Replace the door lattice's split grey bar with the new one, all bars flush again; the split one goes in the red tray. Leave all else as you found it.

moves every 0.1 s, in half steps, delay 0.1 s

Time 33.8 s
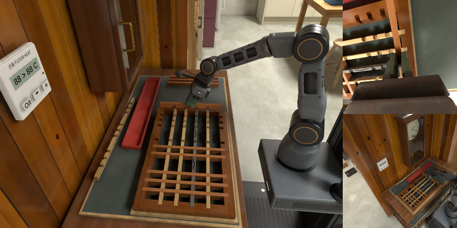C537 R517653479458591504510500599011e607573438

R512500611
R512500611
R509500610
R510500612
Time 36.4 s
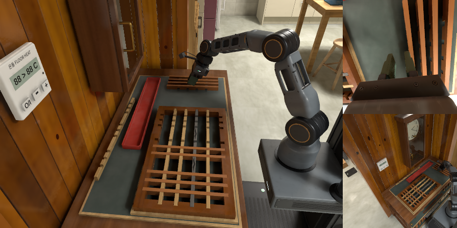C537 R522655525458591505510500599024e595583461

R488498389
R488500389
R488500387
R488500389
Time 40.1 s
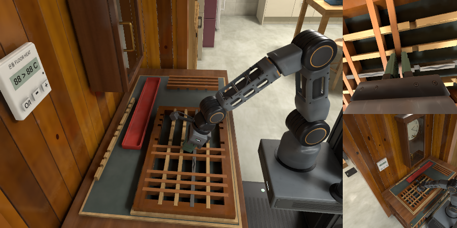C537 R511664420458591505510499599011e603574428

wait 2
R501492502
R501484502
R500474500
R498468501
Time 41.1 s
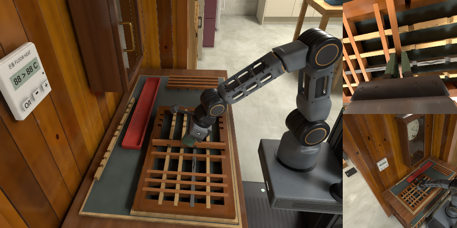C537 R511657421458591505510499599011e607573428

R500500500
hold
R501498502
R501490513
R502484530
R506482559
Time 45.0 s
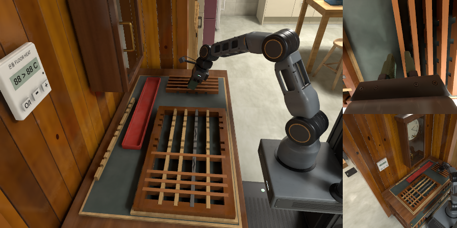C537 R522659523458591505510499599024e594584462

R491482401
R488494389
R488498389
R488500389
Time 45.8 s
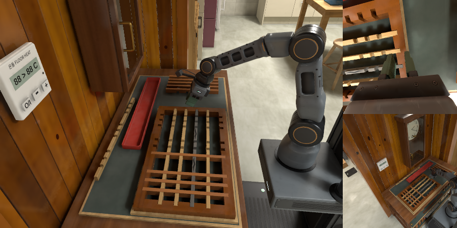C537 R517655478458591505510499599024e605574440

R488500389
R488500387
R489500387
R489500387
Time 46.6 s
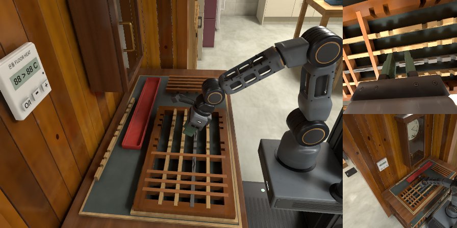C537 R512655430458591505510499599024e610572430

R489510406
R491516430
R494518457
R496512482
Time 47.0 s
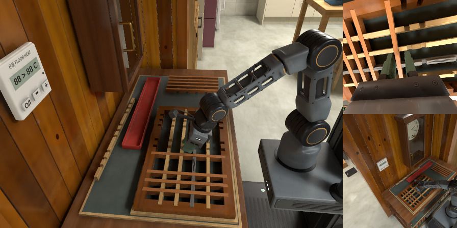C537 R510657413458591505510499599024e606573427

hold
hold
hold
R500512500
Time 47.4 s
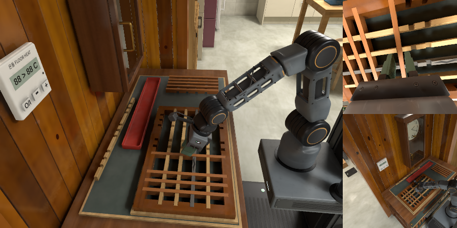C537 R510658411458591505510499599024e604574426

R500524500
R500528500
R501526502
R501516502
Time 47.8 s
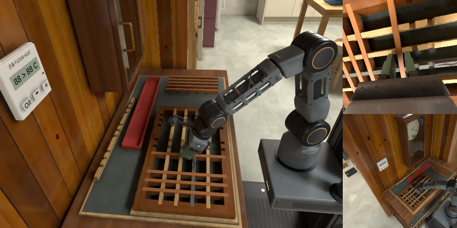C537 R510663411458591505510499599024e603574426

R500506500
hold
R500500500500500500476
hold
R500500500
hold
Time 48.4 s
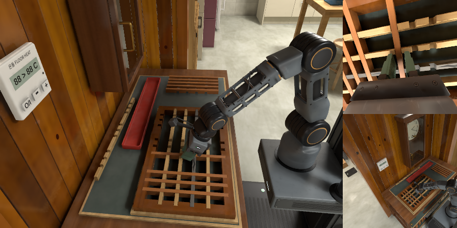C537 R510664412458591505510499599024e602574425

hold
hold
hold
hold
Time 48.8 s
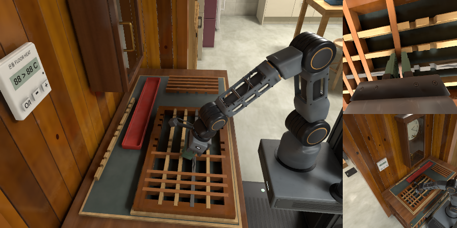C537 R510664412458591505510499599011e602574425

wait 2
R500492500
R500482500
R500474500
R500470500
R501472502
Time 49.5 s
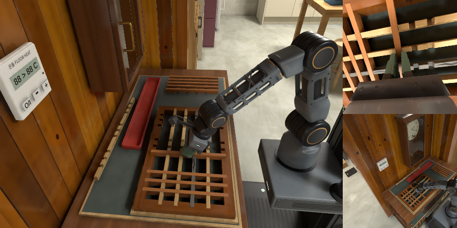C537 R510661412458591505510500599011e603574426

R500478500
R500486500
hold
hold
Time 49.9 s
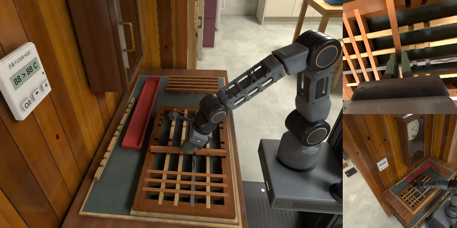C537 R510656412458591505510499599011e605573426

hold
R501492513
R502482530
R507482560
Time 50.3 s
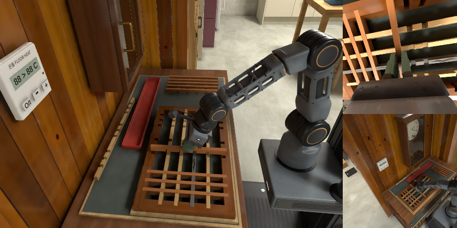C537 R510655413458591505510499599011e606573426

R510488587
R510494607
R510496612
R511500613
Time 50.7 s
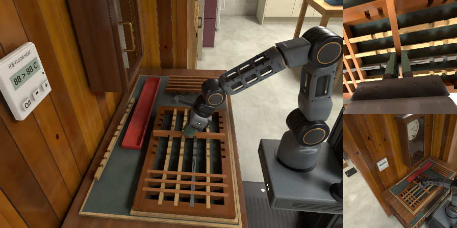C537 R512653432458591504510500600011e610572430

R512500611
R512500611
R511500613
R511500613
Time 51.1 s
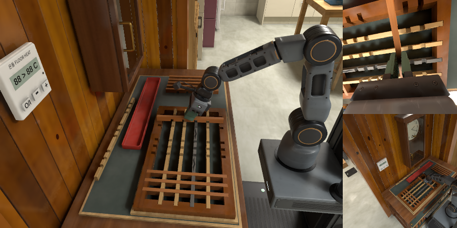C537 R515653455458591504510500600011e611572433

R511500613
R512500613
R511500613
R512500611
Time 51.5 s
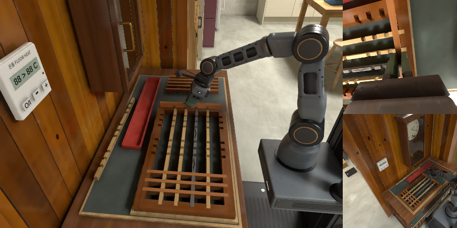C537 R517653479458591504510500600011e607573438

R510500612
R510502612
R511508609
R511522600
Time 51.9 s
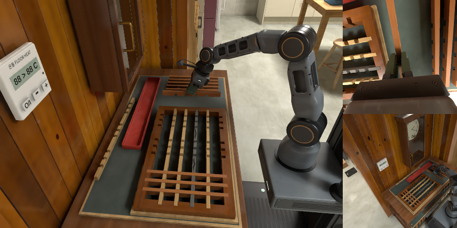C537 R520653503458591504510500600011e601576448

R509538586
R504548555
R502550523
R500540504
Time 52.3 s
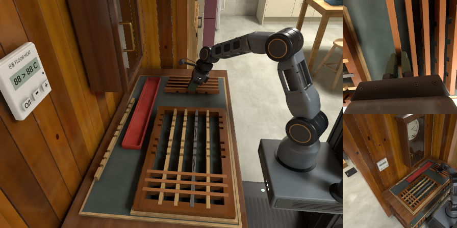C537 R521661518458591504510500599011e596582458

R500526500500500500513
R500512500
hold
R499500498
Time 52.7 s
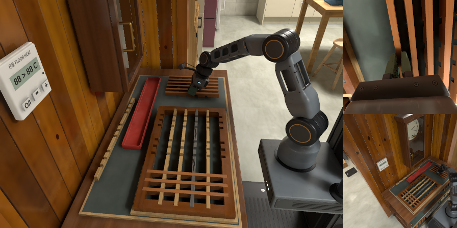C537 R521666518458591504510500599013e594583460

hold
R500502500
hold
R500500500
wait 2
R500484500
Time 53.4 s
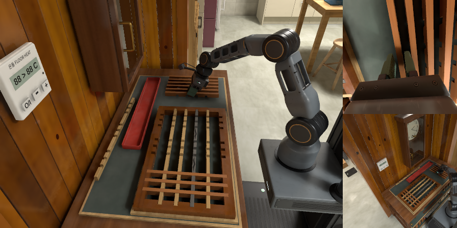C537 R521666518458591504510500599024e594583460

R500468496
R497450473
R494446446
R492460418
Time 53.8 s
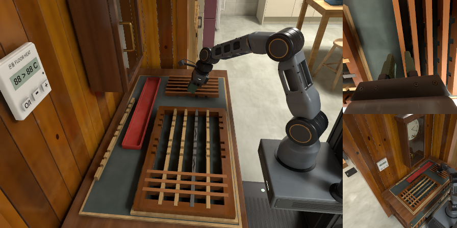C537 R521659515458591505510500599024e596581458

R491482399
R488494389500500500500
R488498387
R489500387
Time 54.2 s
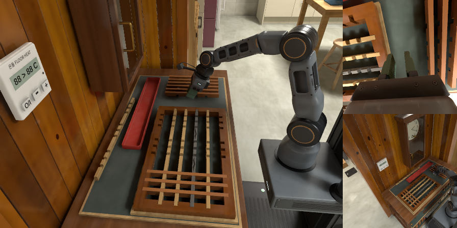C537 R519655493458591505510499599024e602576446

R489500387
R490500388
R488500387
R488500387
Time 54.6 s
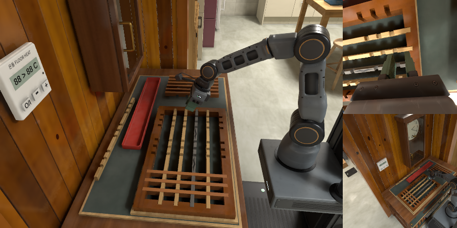C537 R516655469458591505510499599024e607573437

R488500387
R489500387
R489500387
R488500387
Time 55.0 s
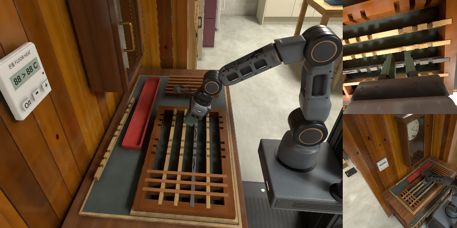C537 R514655445458591505510499599024e610572432

R488500387
R488500387
R487502386
R487500386
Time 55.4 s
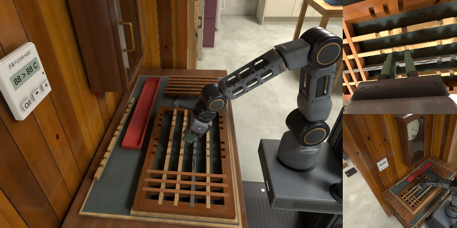C537 R511655421458591505510499599024e609573429

R488502389
R489504396
R489510405
R493516429
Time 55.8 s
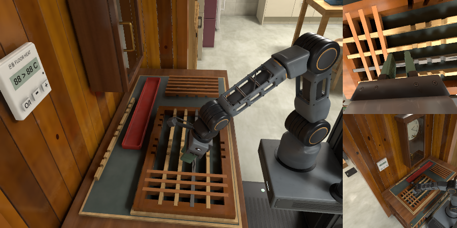C537 R509655398458591505510499599024e603574423

R496518456
R498512481
R498504495
hold
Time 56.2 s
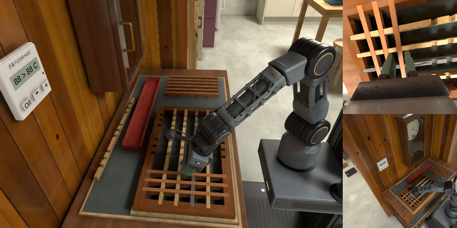C537 R508658390458591505510499599024e599576419

hold
R499512503
R498522501
R498528501
R498526501
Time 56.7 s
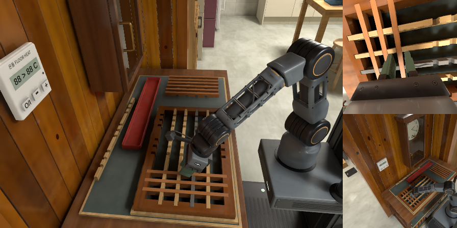C537 R508661390458591505510499599024e597576419

R500516500
R500506500
hold
R500500500500502500476
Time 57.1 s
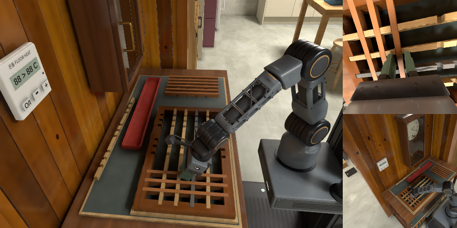C537 R508664390458591505510499599024e596577418

hold
R500500500
hold
hold
hold
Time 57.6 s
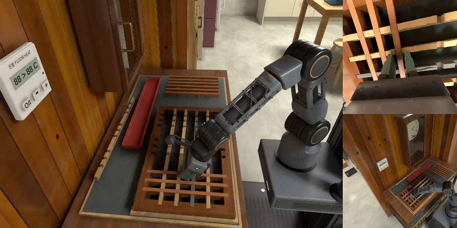C537 R508664390458591505511499599024e596577418

hold
hold
hold
hold
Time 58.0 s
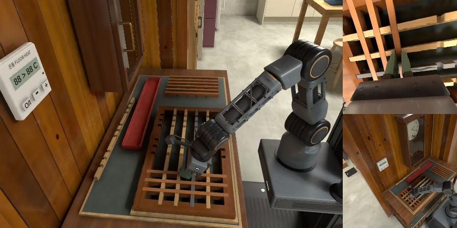C537 R508664390458591505511499599011e596577418

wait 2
R500492500
R500484500
R500474500
R500470500
R500470500
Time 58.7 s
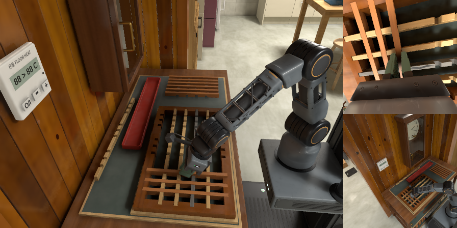C537 R508661390458591505511499599011e597577419

R501476502
hold
R500496500
hold
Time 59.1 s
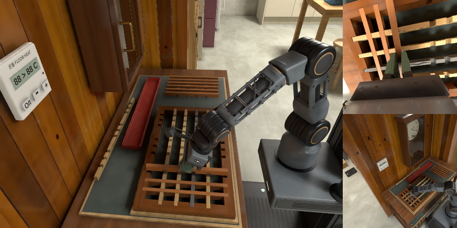C537 R508657390458591505511499599011e599576419

hold
R501490513
R503482531
R506482563
R508488588
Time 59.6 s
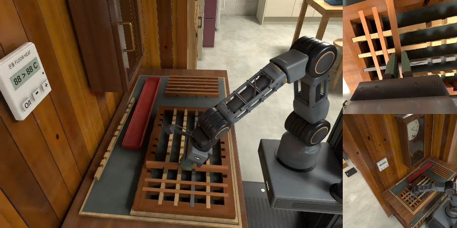C537 R508654393458591505511500599011e600575421

R511492604
R512496613
R512500613
R511500613
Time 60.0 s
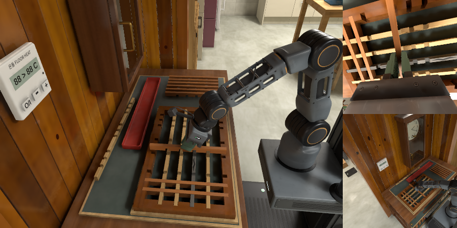C537 R510653414458591505511500599011e607573427

R512500611
R512500613
R511500615
R511500613
